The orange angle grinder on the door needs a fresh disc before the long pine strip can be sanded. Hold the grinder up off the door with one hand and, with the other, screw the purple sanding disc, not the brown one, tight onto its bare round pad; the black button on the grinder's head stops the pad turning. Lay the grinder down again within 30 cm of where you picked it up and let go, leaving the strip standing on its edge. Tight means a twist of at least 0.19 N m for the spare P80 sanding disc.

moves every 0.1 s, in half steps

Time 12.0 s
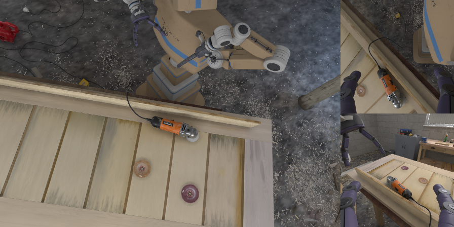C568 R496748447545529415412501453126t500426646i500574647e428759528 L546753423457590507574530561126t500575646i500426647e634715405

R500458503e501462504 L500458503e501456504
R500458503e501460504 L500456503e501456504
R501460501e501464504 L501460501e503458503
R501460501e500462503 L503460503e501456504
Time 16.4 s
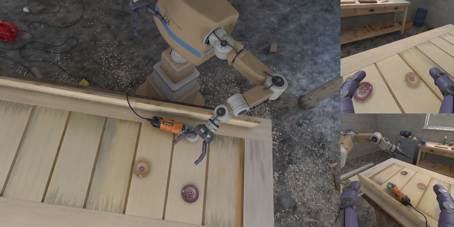C568 R496728447545529415412501453126t500426646i500574647e429739530 L542773312441552438423487562115t500566646i500435647e635731380

L515588451507466499500
L516588453506466497500
L518586454506468495500
L519590456505466493500
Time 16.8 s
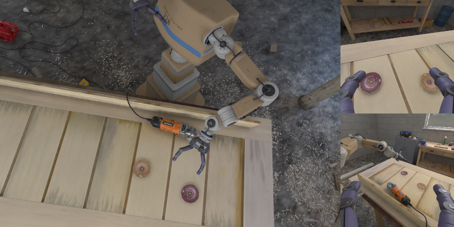C568 R496728447545529415412501453126t500426646i500574647e429739530 L545790302456556430412486545115t500566646i500435647e627737374

L520588460503466494500
L523590460502466493500
L527590459500466492500
L527588459499466490500e439550477
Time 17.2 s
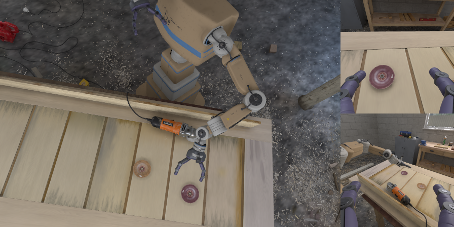C568 R496728447545529415412501453126t500426646i500574647e429739530 L551812291479560423402491519115t500566646i500435647e617746368

L529586457496466490500e430550480
L528584453493468490500
L526586455493474490500
L520586460496482493500
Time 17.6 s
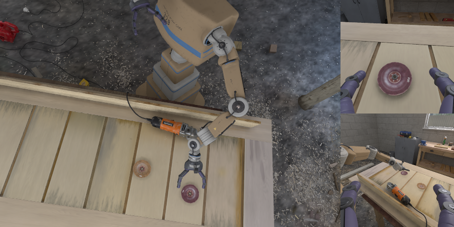C568 R496728447545529415411501453126t500426646i500574647e429738530 L557831281500558419400499499115t500566646i500435647e602757365

L511568471496490496500
L505546482
L503522492
hold
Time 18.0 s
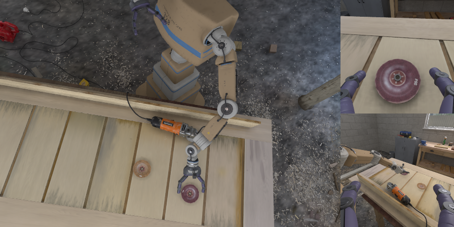C568 R496728447545529415412501453126t500426646i500574647e429738530 L558841277503557418400500497115t500566646i500435647e593766366

L501496504500498500500
hold
hold
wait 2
L500494503
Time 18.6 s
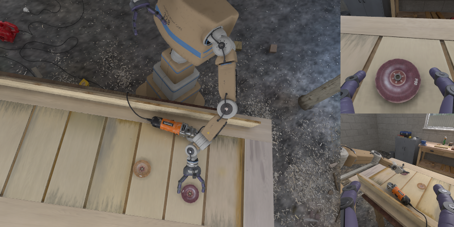C568 R496728447545529416412501453126t500426646i500574647e429738530 L558841277504557418400500496115t500566646i500435647e592766366

L501492504
L501492504
hold
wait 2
L503502503
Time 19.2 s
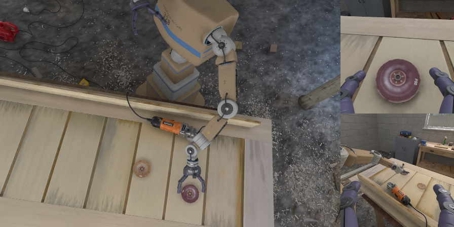C568 R496728447545529416412501453126t500426646i500574647e429738530 L558840277504557418400500496115t500566646i500435647e593765366

L503506503
L500508503
L500508503
L501506501
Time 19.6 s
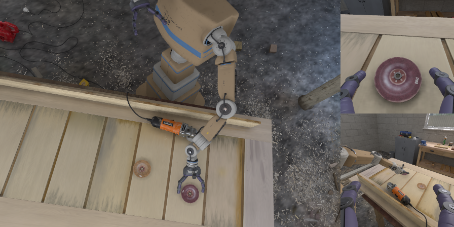C568 R496728447545529416412501453126t500426646i500574647e429738530 L558842277504557418400500496115t500566646i500435647e591767367

L501506501
L503508503
L501508504
L503506503
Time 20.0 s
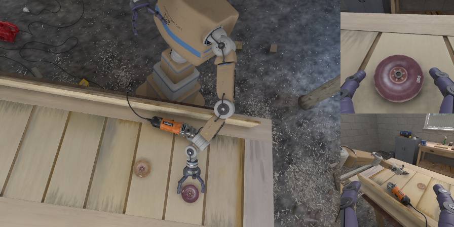C568 R496728447545529416412501453126t500426646i500574647e429738530 L559845277504557418400500496115t500566646i500435647e590769368

L500506503
L500504503
L500502503
L503500503
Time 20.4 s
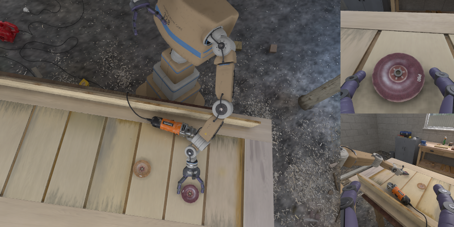C568 R496728447545529416412501453126t500426646i500574647e429738530 L559847277504557418400500496115t500566646i500435647e588770368

L501500504
L501502504
L500502503
L500502503
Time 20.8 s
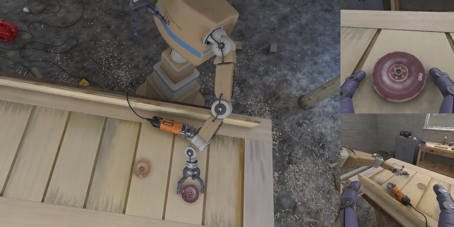C568 R496728447545529415412501453126t500426646i500574647e429738530 L559848277504557418400500496115t500566646i500435646e587771369

L501494504
hold
hold
hold
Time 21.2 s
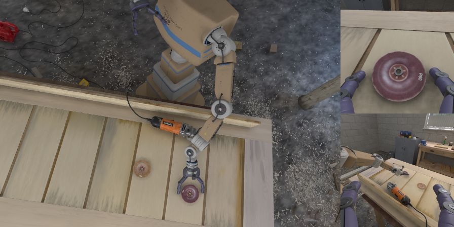C568 R496728447545529416412501453126t500426646i500574647e429738530 L559848277504557418400500496115t500566646i500434646e587771368

hold
hold
L500496503t500493500i500506500
hold
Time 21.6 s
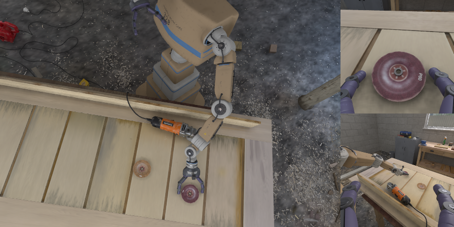C568 R496728447545529416412501453126t500426646i500574647e429738530 L559848277504557418400500496110t500563646i500437646e587771368

hold
Li500506500
Li500506500
L501498504t500499500i500506500
Lt500498500i500506501
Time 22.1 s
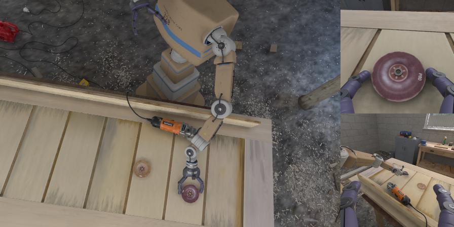C568 R496728447545529416412501453126t500426646i500574647e429738530 L559848277504557418400500496100t500559646i500443646e587771368

L501500504t500496500i500507501
hold
Lt500496500
L498498504t500496500
Lt500501500i500502500
Lt500497501i500508501
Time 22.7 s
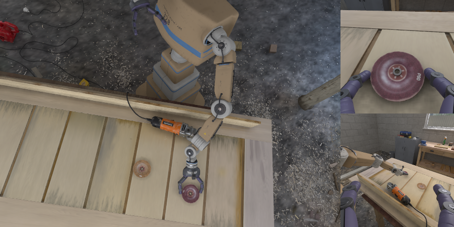C568 R496728447545529416412501453126t500426646i500574647e429738530 L559848277504557418400500496096t500557646i500444646e587771369

Lt500495501i500511501
hold
Lt500494500
hold
Li500511500
L500498503
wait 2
R496500501504502496500t500505500i500495500
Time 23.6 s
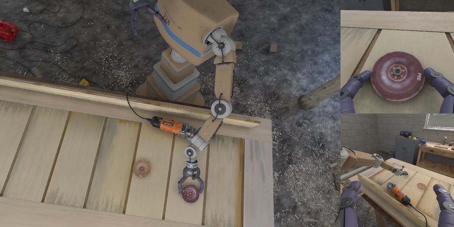C568 R496728447545529416412501453126t500426646i500574647e429738530 L559848277504557418400500496093t500556646i500446646e587771369

R490504498510502491500 L500494503
R483508494513504485500 L498492504
R476510492518506481500t500504500i500497500 L500488503
R473512492521508478500t500508502i500487503 L501482504
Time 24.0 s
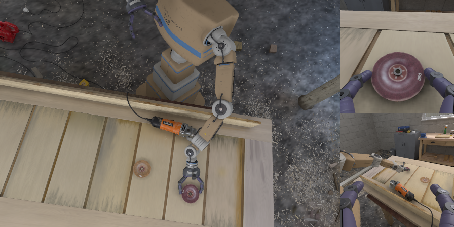C568 R492730445545533417411514457120t500431646i500568647e429740531 L559847277504557418400500496093t500556646i500447646e588770368

R476512492522508480500t500502500i500498500 L501474504
R476512492522508480500t500510503i500482503 L498462504499502501500
R476514492521508481500t500497499i500504499 L491450508
R475514490521508481500t500509501i500485501 L471446524501508499500
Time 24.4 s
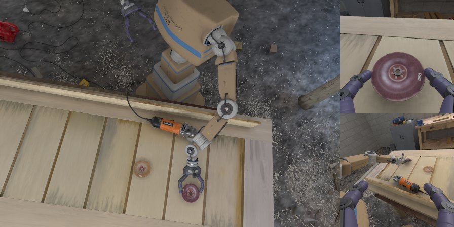C568 R486734442547540421413536467104t500437648i500558649e429740530 L557839278502557418400500497093t500556646i500447646e593766366

R475514490521510481500t500494497i500510497 L444450540503516497500
R475514490521510481500t500496498e500494497 L427466553502522496500
R475516490521512481500e498486507 L419480560500524497500
R475516490521512481500 L415488564500524497500
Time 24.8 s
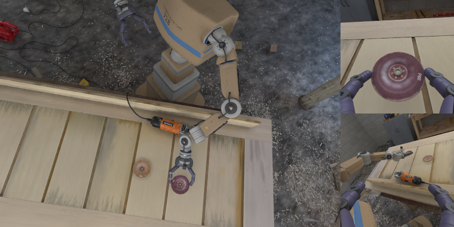C568 R481738439547545424417553480115t500434646i500565647e429739530 L542834289491558419401502513093t500556646i500447646e596761365

R475516490521512481500t500499500 L415488564502524496500
R475518490521514484500 L418488567502526496500
R474518489521514484500 L422486566500526497500
R474518489521514484500e500490492 L423484567499526496500
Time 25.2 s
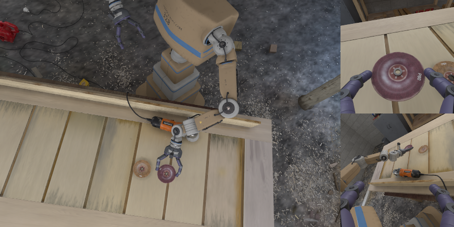C568 R476742437546550427423563495116t500433646i500566646e429738529 L526832301480559422404505529093t500556646i500447646e593761365

R475520490521514484500e499484499 L423482570499524496500
R475522490521516484500e500486497 L423480573499526496500
R475522490521516484500e502492490 L427478572497526494500
R474524489521518484500e502490490 L429478573497526494500e463496498
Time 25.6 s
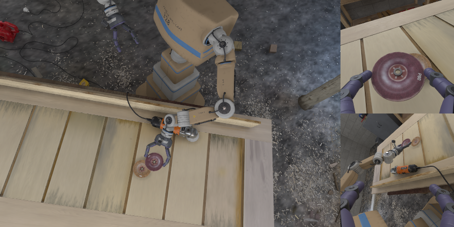C568 R470748434545556431433573515116t500433646i500566646e429735528 L508828317466559427413510548093t500556646i500447646e588761364

R474524489519518485500e502486493 L430478575497526494500e459488497
R474524489519518485500e503488492 L430476577497528494500e453482496
R473526492519518488500 L434478579496528493500e452484498
R474528489519520488500 L435474580496528493500e450488502
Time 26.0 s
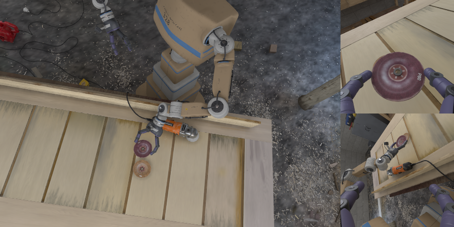C568 R464753431543561433443575532116t500433646i500566646e430733527 L494824331456559432423514562093t500556646i500447646e579758364

R475530490519520488500 L438474578496526493500e446484503
R475532487518520487500 L439474582496528493500e446486506
R474532489518522487500e506488489 L439472582493528493500
R474532489517522490500e505488487 L442472582493528493500
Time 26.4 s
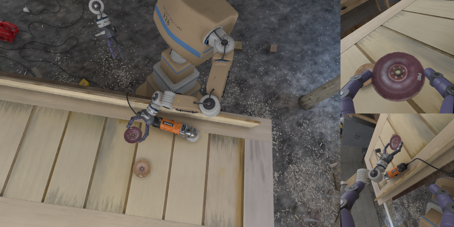C568 R458761428539566436456575550116t500433646i500566646e431732524 L481820348446559440438521576093t500556646i500447646e569756365

R474530489517522490500 L446472584492530491500
R474534489517522490500 L446472587492532491500e441478516
R474536489516524491500 L448474585492530491500e435474518
R475538487516524491500 L449472590491530490500
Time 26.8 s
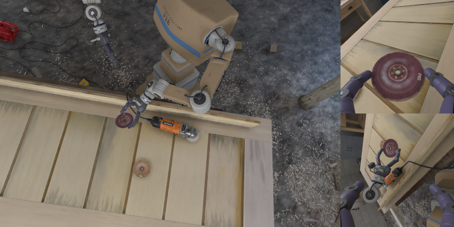C568 R451770424534572439474569567116t500433646i500566646e432732520 L467814368437560450460530587093t500556646i500447646e557752368

R474538489516524491500 L453472588489532488500
R474538489516526494500 L453472588488532490500
R475538487514526495500 L458474587488532490500
R475540487513526494500 L459474589488532490500e443476536
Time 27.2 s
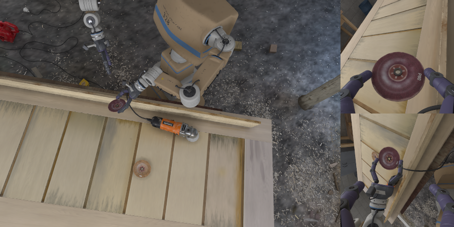C568 R445779421527577442491562578116t500433646i500566646e434734515 L457809387431561461484540590093t500556646i500447646e545749374

R474540486513526494500 L461476584486532491500e444464537
R474542486512528495500 L464476582485532489500e446458541
R475540487513528496500 L467476579485532489500e450454543
R482530492509522498500 L476482560488524492500e464462538
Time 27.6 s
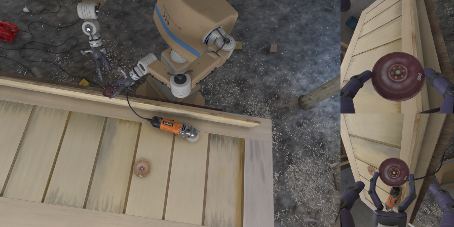C568 R439788418520581445510554583116t500433646i500566646e436736510 L449805404428562470508551586093t500556646i500447646e533741382

R489520494506514497500 L485486540492516494500e475472526
R494510497503508500500 L493492522496508496500e485484516
L500494508499504499500e494492503
hold
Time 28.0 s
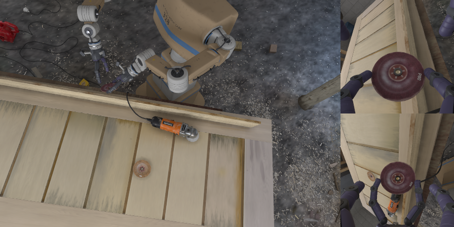C568 R437790417517582445514553584116t500433646i500566646e437736508 L447804408427563472514553584093t500556646i500447646e530737386

hold
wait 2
R506496503 L503498500
R507494505 L504498499
hold
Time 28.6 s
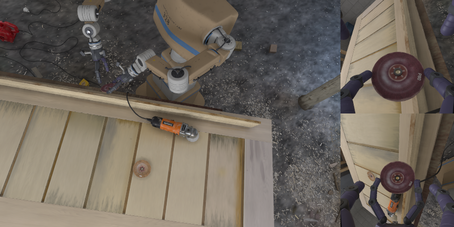C568 R438790418517582445514553584116t500433646i500566646e437736508 L448804407427563473514553584093t500556646i500447646e530737386

hold
R504496502
hold
R506500500
R507510496
R509520489
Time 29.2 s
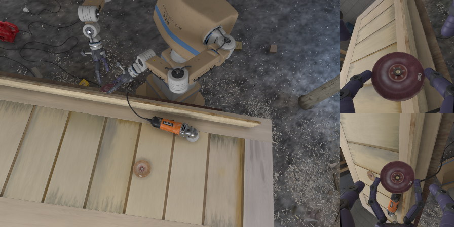C568 R438791417517582445514553584116t500433646i500566646e437737508 L448804407427563473514553584093t500556646i500447646e530737386

R512526484500502503500
R514528482
R512530481500502503500
R509532481
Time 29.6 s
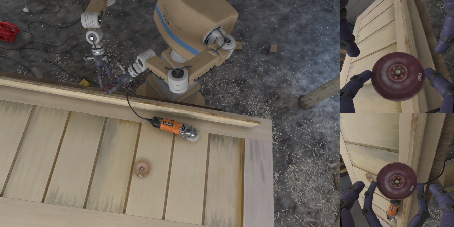C568 R440796414516582445514553584116t500433646i500566646e440740504 L448804407427563473514553584093t500556646i500447646e530737386

R511530479
R509528483
R508520488
R506510495
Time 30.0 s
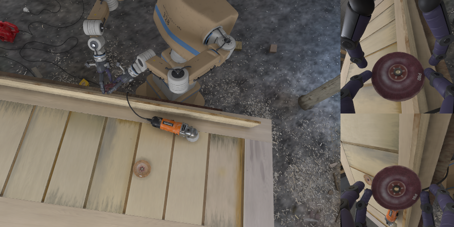C568 R441803409516582446514553584116t500433646i500566646e443743500 L448804407427563473514553584093t500556646i500447646e530737386

hold
R503498503
hold
Rt500506500i500495500
hold
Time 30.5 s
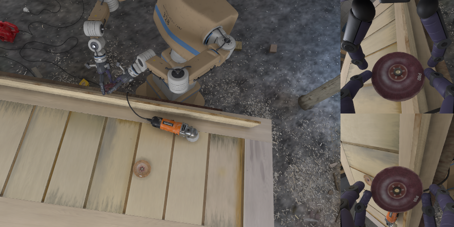C568 R441804408515582445514553584115t500434646i500565646e443743500 L448804407427563473514553584093t500556646i500447646e530737386

Ri500495500
Rt500503500i500495500
Ri500495500
Ri500495500
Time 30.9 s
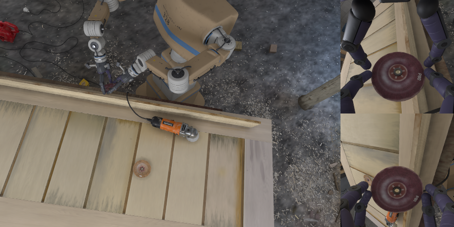C568 R441804408515582445514553584100t500440646i500557646e443743500 L448804407427563473514553584093t500556646i500447646e530737386

Rt500502500i500494500
Rt500503500i500494500
Rt500504500i500494500
Rt500504500i500499500
Rt500503500
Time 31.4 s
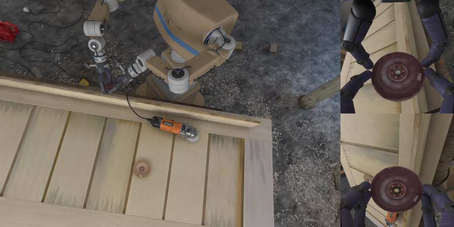C568 R441804408515582445514553584093t500444646i500554646e443743500 L448804407427563473514553584093t500556646i500447646e530737386

Rt500503500
Rt500504500
Ri500492501
Rt500504501i500488501
Rt500504501
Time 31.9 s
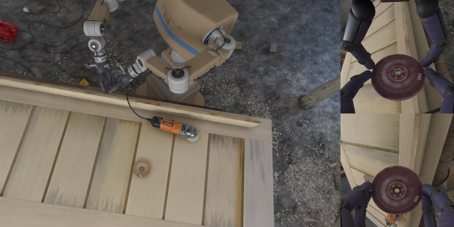C568 R441804408515582445514553584085t500448646i500550647e443743500 L448804407427563473514553584090t500555646i500449646e530737386

Rt500505500i500490500 Lt500493500i500510500
Rt500507500i500491500 Lt500494500i500507500
Rt500501499i500495499 Lt500499500
Rt500501500i500495500 Lt500499500i500505500
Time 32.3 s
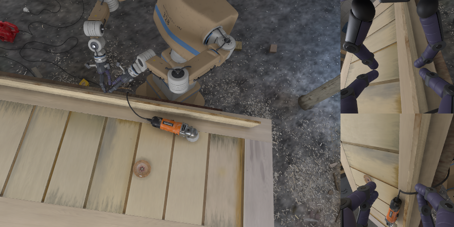C568 R441804408515582445514553584068t500454646i500539647e443743500 L448804407427563473514553584071t500547646i500459646e530737386

Rt500502500i500495500 Lt500498500i500505500
Rt500504500i500495500 Lt500496500i500505500
Rt500504500i500495500 Lt500495500i500505500
Rt500505500i500495500 Lt500496500i500505500
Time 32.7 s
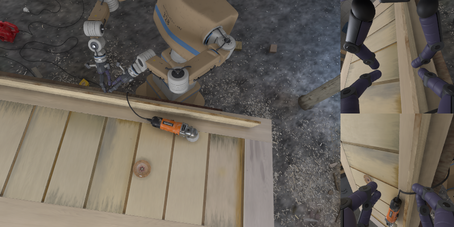C568 R441804408515582445514553584061t500456646i500534647e443743500 L448804407427563473514553584064t500545646i500465647e530737386

Rt500505500i500495500 Lt500495500i500505500
Rt500505500i500495500 Lt500495500i500505500
Rt500505500i500495500 Lt500495500i500505500
Rt500505500i500495500 Lt500495500i500505500
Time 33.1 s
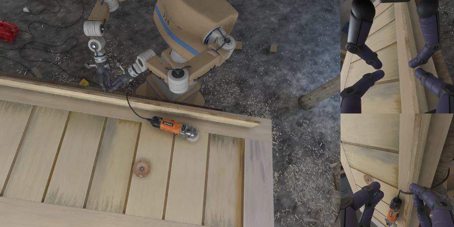C568 R441804408515582445514553584051t500461646i500529647e443743500 L448804407427563473514553584054t500540646i500469647e530737386

Rt500505500i500495500 Lt500495500i500505500
Rt500505500i500495500 Lt500495500i500505500
Rt500505500i500495500 Lt500495500i500505500
Rt500505500i500495500 Lt500495500i500505500
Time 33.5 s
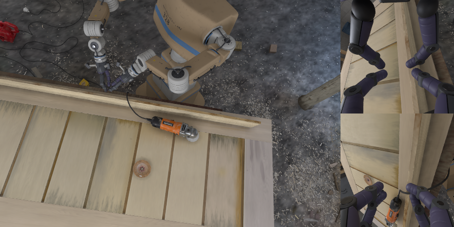C568 R441804408515582445514553584038t500468646i500523647e443743500 L448804407427563473514553584041t500533646i500475647e530737386

Rt500505500i500495500 Lt500494500i500505500
Rt500505500i500495500 Lt500494500i500505500
Rt500505500i500495500 Lt500494500i500505500
Rt500505500i500495500 Lt500494500i500505500
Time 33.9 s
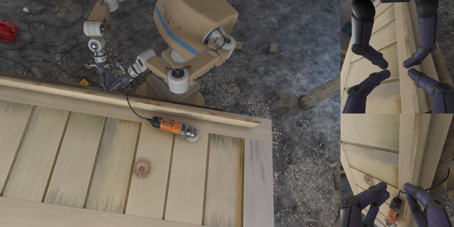C568 R441804408515582445514553584028t500473646i500518647e443743500 L448804407427563473514553584030t500527646i500480647e530737386

Rt500505500i500495500 Lt500494500i500505500
Rt500505500i500495500 Lt500494500i500505500
Rt500505500i500495500 Lt500494500i500505500
Rt500505500i500494500 Lt500494500i500505500
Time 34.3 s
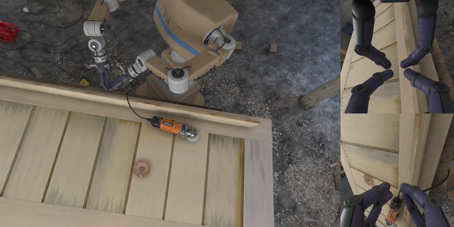C568 R441804408515582445514553584015t500480646i500512647e443743500 L448804407427563473514553584016t500519646i500487647e530737386

Rt500505500i500494500 Lt500494500i500505500
Rt500505500i500494500 Lt500494500i500505500
Rt500505500 Lt500494500i500505500
Rt500505500 Lt500494500i500505500
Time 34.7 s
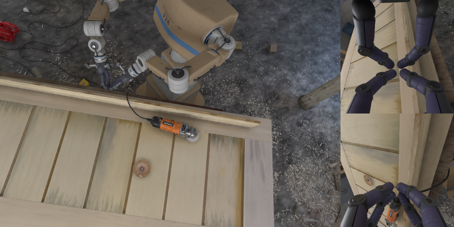C568 R441804408515582445514553584003t500486646i500505647e443743500 L448804407427563473514553584003t500512646i500492647e530737386

R502492509t500505500 L508492503t500494500i500504500
R499482523501498501500t500505500 L521478505503500500500t500498499i500502499
R495474545501494504500t500495500i500511500 L532462506508498500500t500500499
R494476573504488507500t500482500i500523500 L534452499520494504500t500514502i500487502
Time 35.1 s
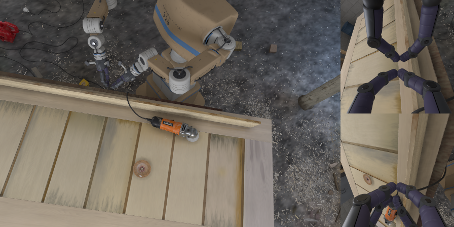C568 R441801413515583446512553584000t500490647i500506647e440742504 L451800408427564474514550585000t500509646i500494647e532734384

R494490595507480510500t500470499i500533499 L530446489529490506500t500533502i500464502
R495516599509476513500t500464500i500539500 L520448477535488506500t500538501i500454500
R500540595512472516500t500462499i500541499 L513452472537490505500t500534498i500462498
R501552591512470516500t500475500i500531500 L507450469536492507500
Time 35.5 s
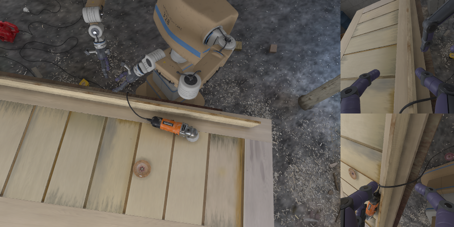C568 R439804432515587453493548587079t500451647i500546648e432743518 L455790404426566484505529596074t500546648i500455648e542731375

R503556589512470516500t500482499i500519499 L509446468536492510500
R501558588512472516500 L509444468536492510500
R501558588510472517500 L510440467536492510500
R504558585509472516500t500499500 L510438464535492512500
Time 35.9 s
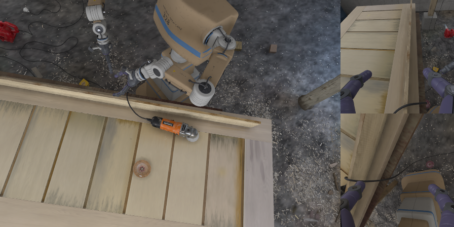C568 R439817451512592463469539587114t500434646i500565647e429747530 L457779397423563496498503600092t500555646i500446647e556731367

R506562584511472515500 L512434460535494514500
R509568575512474516500 L515430460535494514500
R515578567510472517500 L516424455535494517500
R522582551509474516500 L519422456533494519500
